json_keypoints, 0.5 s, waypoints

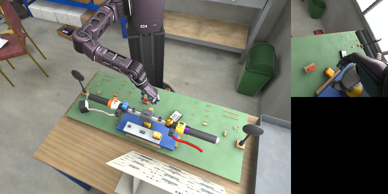R 522 -65 959, 13 -26 -96, 22 95 -23, 38, tips 13 14 104, 20 65 105, 5 65 105, -9 34 55, -18 32 50. Base. Camera 1063 -110 1725, -59 4 -80, 12 99 -5
{"arm": {"points": [507.0, -33.7, 1073.5, 515.5, -92.4, 965.2, 528.6, -37.1, 952.0], "thumb": [12.7, 14.0, 104.4], "index": [20.2, 64.9, 105.1], "middle": [5.1, 64.9, 105.1], "ring": [-8.6, 33.8, 55.1], "little": [-18.0, 32.3, 49.9]}, "base": [0.0, 0.0, 0.000]}

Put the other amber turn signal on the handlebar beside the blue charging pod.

{"arm": {"points": [511.5, -13.0, 1049.1, 529.4, -70.2, 941.0, 536.5, -13.6, 928.1], "thumb": [12.8, 13.7, 104.4], "index": [20.2, 65.0, 105.1], "little": [-17.4, 32.5, 49.2]}, "base": [-0.5, -0.3, 0.000]}
